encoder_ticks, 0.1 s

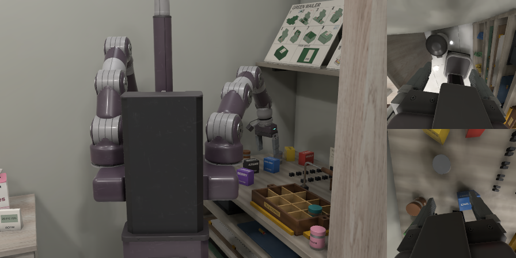R joints 24 54 7 65 -7 46 31, 561 -435 87, 10 -14 -99, -78 -62 1, 84. L joints -4 22 14 108 0 36 4, 430 163 133, 0 0 -100, 0 -100 0, 94. Torso joints 726. Base. Camera -1270 -67 605, 97 -2 -22, -2 -100 -1
2324,2665,2124,2789,1971,2568,2405,84,2003,2299,2209,3272,2048,2461,2093,94,726,0,0,2048

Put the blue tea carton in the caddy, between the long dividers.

2334,2662,2124,2794,1989,2578,2384,84,2003,2299,2209,3272,2048,2461,2093,94,726,0,0,2048
